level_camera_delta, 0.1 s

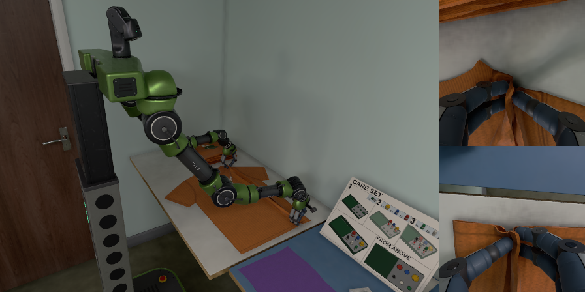R 402 904 1090, 0 100 0, -76 0 -65, 2, tips 0 -8 140, 12 12 144, -12 12 144. L 82 904 1626, 0 100 0, 96 0 29, 4, tips 0 9 141, 12 -12 144, -12 -12 144. Base. Camera 919, 1 42 91, 100 -3 0

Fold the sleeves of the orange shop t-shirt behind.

R500502500500500500506t500495503i500502501m500502501 L500502500500500500504t500502502i500499501m500498501 B500500500
